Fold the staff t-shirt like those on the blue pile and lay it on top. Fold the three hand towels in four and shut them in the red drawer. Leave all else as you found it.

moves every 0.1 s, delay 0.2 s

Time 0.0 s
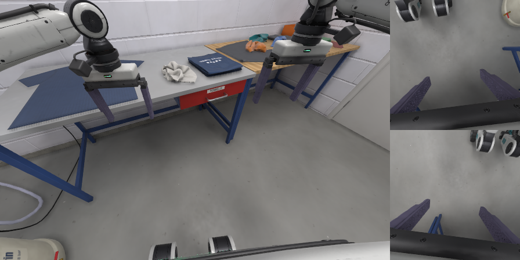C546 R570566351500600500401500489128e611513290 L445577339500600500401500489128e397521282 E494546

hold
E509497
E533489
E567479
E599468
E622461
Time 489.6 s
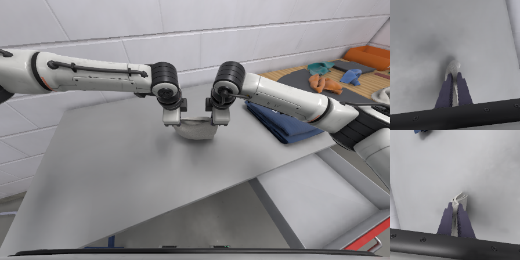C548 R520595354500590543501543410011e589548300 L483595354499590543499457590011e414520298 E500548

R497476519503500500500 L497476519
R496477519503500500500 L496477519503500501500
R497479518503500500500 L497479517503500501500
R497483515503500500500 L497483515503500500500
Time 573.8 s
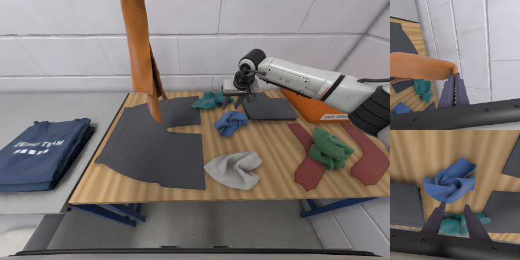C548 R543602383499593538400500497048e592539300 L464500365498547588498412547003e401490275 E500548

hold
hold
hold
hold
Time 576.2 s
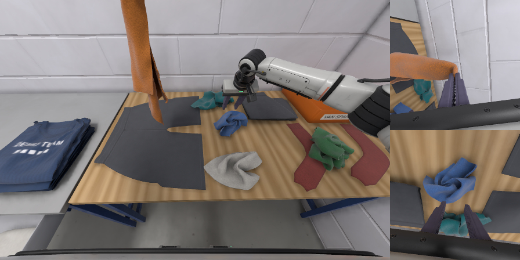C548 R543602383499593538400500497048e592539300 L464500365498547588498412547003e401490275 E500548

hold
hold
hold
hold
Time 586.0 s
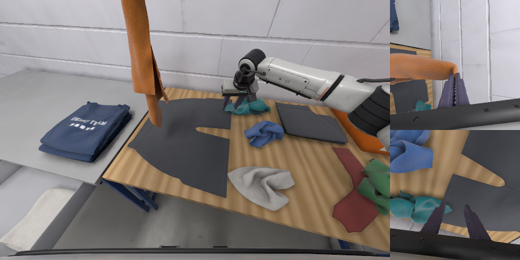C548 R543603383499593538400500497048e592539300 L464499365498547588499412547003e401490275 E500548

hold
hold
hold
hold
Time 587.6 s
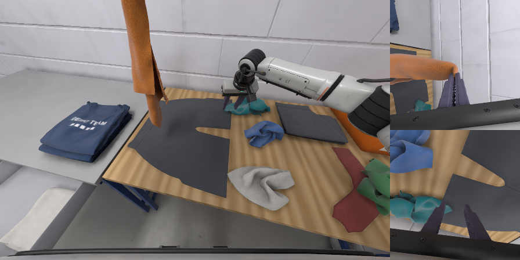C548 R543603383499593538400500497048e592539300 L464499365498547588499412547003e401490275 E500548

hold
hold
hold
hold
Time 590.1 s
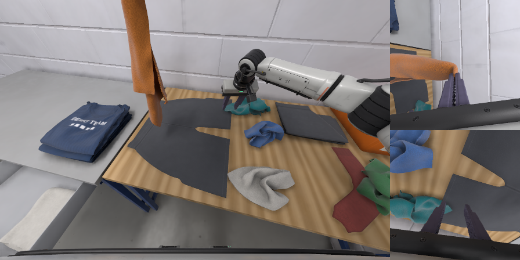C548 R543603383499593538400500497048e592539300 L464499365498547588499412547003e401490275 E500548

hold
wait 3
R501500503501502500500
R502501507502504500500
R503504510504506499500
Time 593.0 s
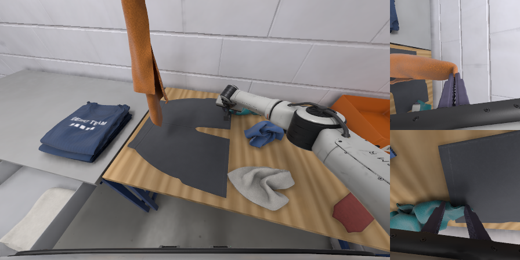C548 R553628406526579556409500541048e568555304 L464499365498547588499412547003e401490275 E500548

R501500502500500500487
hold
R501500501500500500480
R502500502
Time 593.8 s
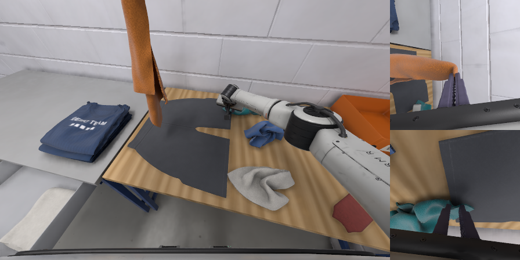C548 R554628408525579556409500541021e567555304 L464499365498547588499412547003e401490275 E500548

R500500500500500500493
R501500500
hold
hold
R500500500500500500495
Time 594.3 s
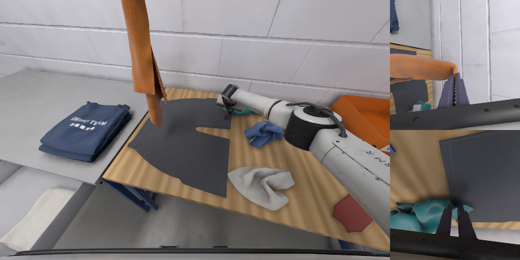C548 R554628408525579556409500541014e567555304 L464499365498547588499412547003e401490275 E500548

hold
R500500500500500500493
hold
R501500500
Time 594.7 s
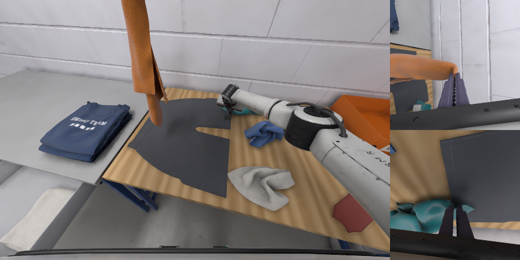C548 R554628408525579556409500541000e567555304 L464499365498547588499412547003e401490275 E500548

hold
hold
hold
hold
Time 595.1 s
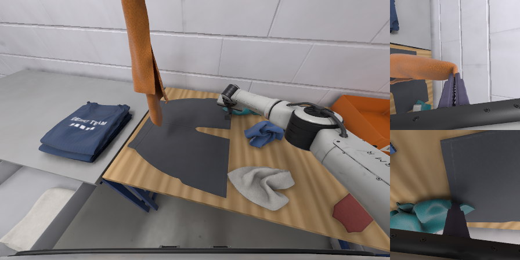C548 R555628408525579556409500541000e567555304 L464499365498547588499412547003e401490275 E500548

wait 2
R500494497500499500510
R500487494501497500521
R503483493501495499500
R507484491501494499540
R516485492501492500540
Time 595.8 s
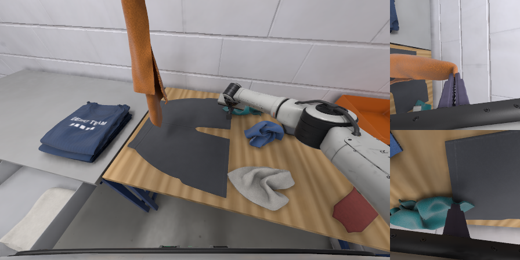C548 R555624406524578558408500538000e572553303 L464499365498547588499412547003e401490275 E500548

R525488494501490500540
R524494500501490500526
R518500506501491500500
R512510510500494500500
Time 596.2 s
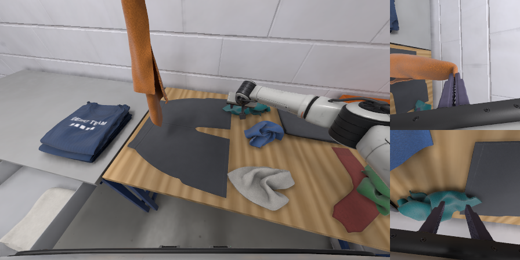C548 R564618403516577562403500524060e591549299 L464499365498547588499412547003e401490275 E500548

R509517511500496500500
R505518509500497500500
R504514507500498500500
R503508503
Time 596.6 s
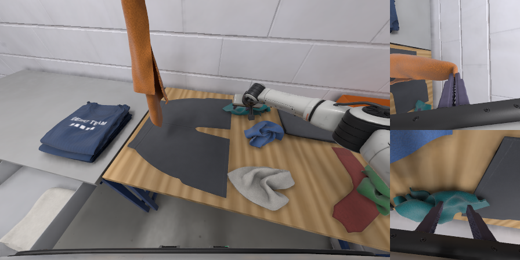C548 R568624408511577563401500517060e590552299 L464500365498547588499412547003e401490275 E500548

R501503501
hold
hold
hold
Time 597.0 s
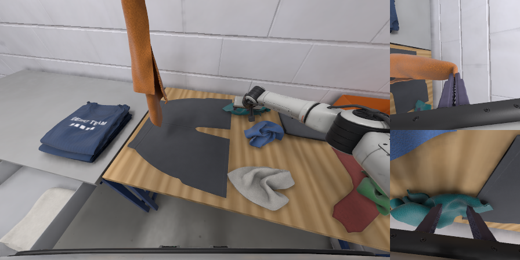C548 R569626409510577563401500516060e589553299 L464499365498547588499412547003e401490275 E500548

hold
hold
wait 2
R500501501
R500502501
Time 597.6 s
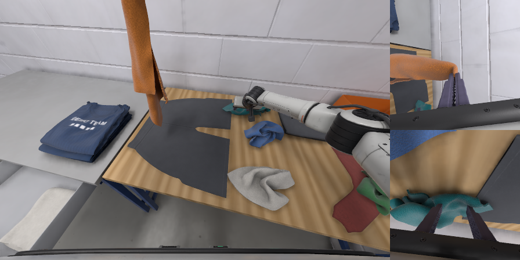C548 R569626409511577563401500516060e589553299 L464499365498547588499412547003e401490275 E500548

R500502501
R500502502
R500502502
R500502502
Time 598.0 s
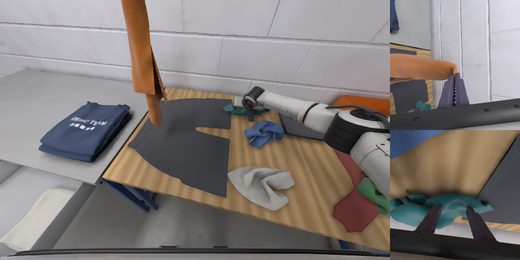C548 R569627409511577563401500516060e588554300 L464499365498547588499412547003e401490275 E500548

R500502501
R501502501
R501502502
R500502502500500500492
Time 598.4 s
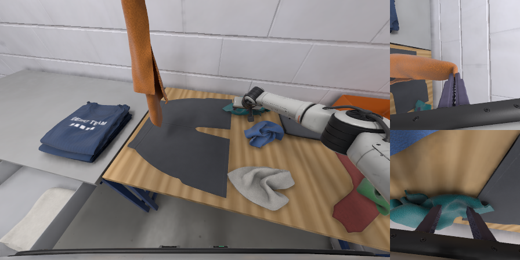C548 R569628410510577563401500516060e587554300 L464499365498547588499412547003e401490275 E500548

hold
R499500500500500500485
R498500500
R498500500500500500492
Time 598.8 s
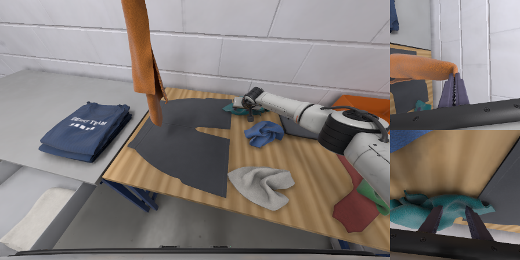C548 R569628411511577563401500516046e586555300 L464499365498547588499412547003e401490275 E500548

R499500500
R499500500500500500493
R498500500
R498500500500500500492
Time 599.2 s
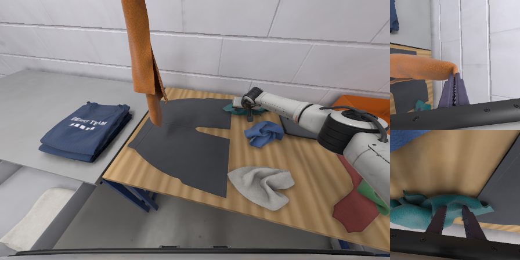C548 R568628411511577563401500516030e585555300 L464499365498547588499412547003e401490275 E500548

hold
R499500501500500500493
hold
R499500500500500500494
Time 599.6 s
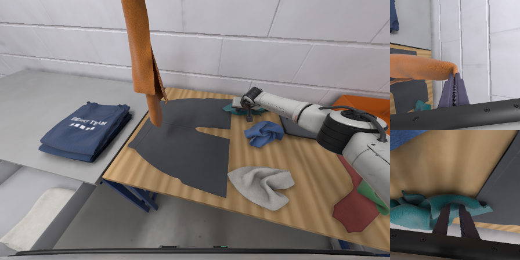C548 R567628411511577563401500516015e585555300 L464499365498547588499412547003e401490275 E500548

R499500500
R499500500500500500492
hold
hold
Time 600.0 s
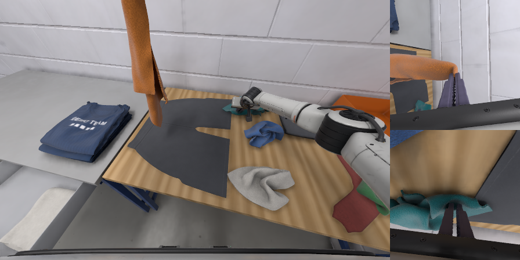C548 R567628411511577563401500516000e584555300 L464499365498547588499412547003e401490275 E500548

R500501501
R500502502
R500503502
R500502502
R500501501
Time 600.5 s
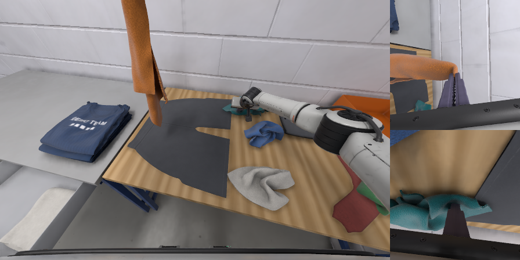C548 R567629411511577563401500516000e583555301 L464499365498547588499412547003e401490275 E500548

R500501501
hold
hold
hold
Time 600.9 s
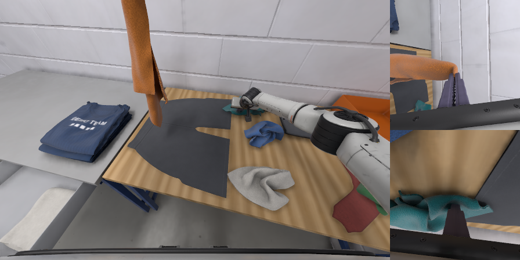C548 R567630412510577563401500516000e582556301 L464499365498547588499412547003e401490275 E500548

R501494497500500500511
R502488494500499500532
R504484492
R508483491499499500540
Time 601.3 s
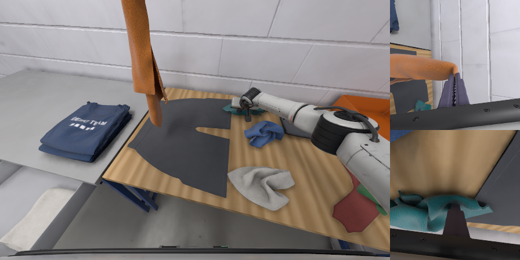C548 R567629411510577563401500516000e583555301 L464500365498547588499412547003e401490275 E500548

R517483493499498500540
R523489496498498500526
R519506506
R510521514
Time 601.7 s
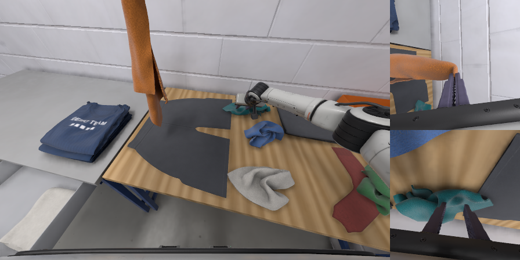C548 R571621408509577563401500514052e593550298 L464500365498547588498412547003e401490275 E500548

R502518511
R500506504
hold
hold
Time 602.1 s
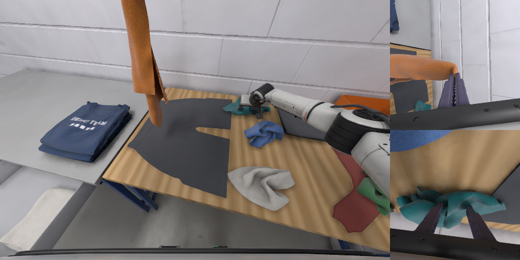C548 R577626412508578562401500513060e588553299 L464500365497547588498412547003e401490274 E500548

R500501500
hold
R500501500
R500501500
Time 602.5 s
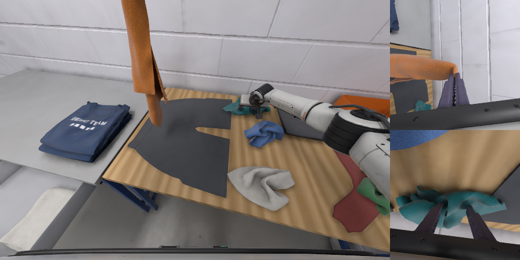C548 R577626412509578562401500513060e588554299 L464500365498547588499412547003e401490275 E500548

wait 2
R500501500
R500503501
R500504502
R501505503
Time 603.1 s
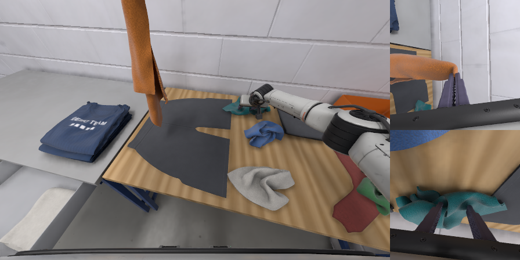C548 R577627412509578562401500513060e587554300 L464499365498547588499412547003e401490275 E500548

R501505503
R501504502
R500504502
R501504502
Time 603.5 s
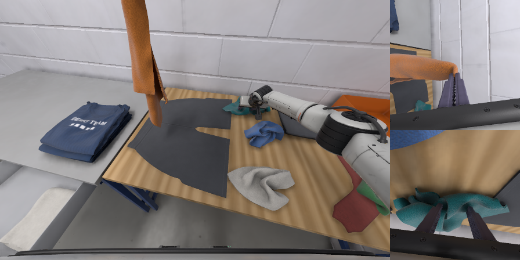C548 R577629413509578562401500513060e585555300 L464499365498547588499412547003e401490275 E500548

R501504503
R501505503
R501507503
R501509504
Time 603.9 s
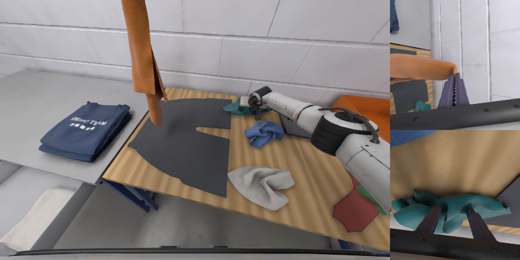C548 R577630414508578562401500513060e581557301 L464499365498547588498412547003e401490275 E500548

R500502500500500500500
hold
hold
hold
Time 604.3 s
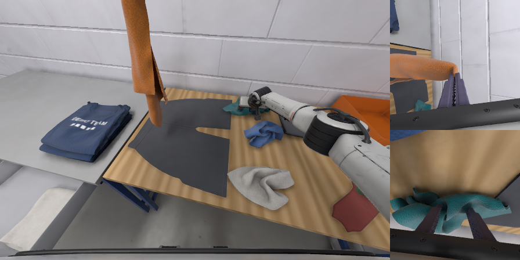C548 R577630415508578562401500513060e581557301 L464499365498547588498412547003e401490275 E500548

hold
hold
hold
hold
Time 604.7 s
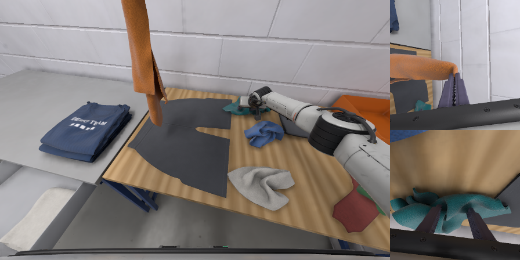C548 R577630414508578563401500513060e582556301 L464499365498547588499412547003e401490275 E500548

hold
hold
hold
hold
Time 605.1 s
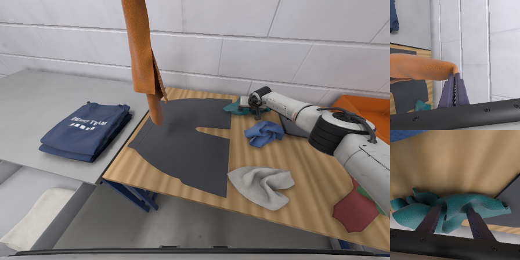C548 R577630414508578563401500513060e582556301 L464499365498547588499412547003e401490275 E500548

hold
hold
hold
hold
